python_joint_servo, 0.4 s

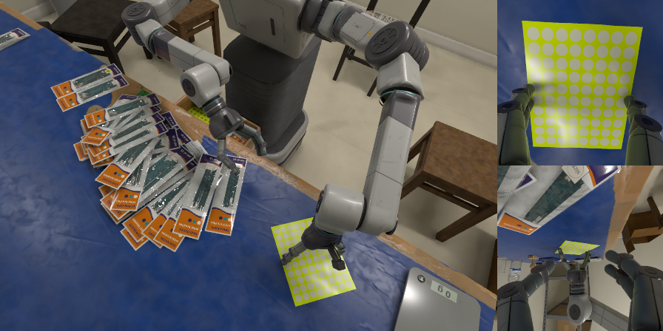R joints 103 3 -83 87 74 -42 -82, 654 302 866, 17 80 -58, -98 21 0, 74, tips 0 -47 145, 12 45 147, -12 45 147. L joints -35 136 14 53 -41 64 -57, 741 568 774, 8 9 -99, 75 -66 0, 126, tips 0 75 145, 12 -74 147, -12 -77 145. Torso joints 78. Camera 1006 507 1474, -47 -27 -84, -57 82 5
right.servo_j([1.801, 0.048, -1.442, 1.523, 1.286, -0.729, -1.428])
right.gripper.move(0.074)
right.move_thumb(0.000, -0.047, 0.145)
right.move_index(0.012, 0.045, 0.147)
right.move_middle(-0.012, 0.045, 0.147)
left.servo_j([-0.615, 2.382, 0.252, 0.924, -0.720, 1.119, -0.988])
left.gripper.move(0.126)
left.move_thumb(0.000, 0.075, 0.145)
left.move_index(0.012, -0.074, 0.147)
left.move_middle(-0.012, -0.077, 0.145)
torso.move(0.078)

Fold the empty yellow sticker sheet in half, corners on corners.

right.servo_j([1.801, 0.046, -1.442, 1.517, 1.289, -0.729, -1.434])
right.gripper.move(0.072)
right.move_thumb(0.000, -0.045, 0.145)
right.move_index(0.012, 0.044, 0.147)
right.move_middle(-0.012, 0.044, 0.147)
left.servo_j([-0.529, 2.395, 0.202, 1.084, -0.712, 1.110, -0.665])
left.move_middle(-0.012, -0.071, 0.148)
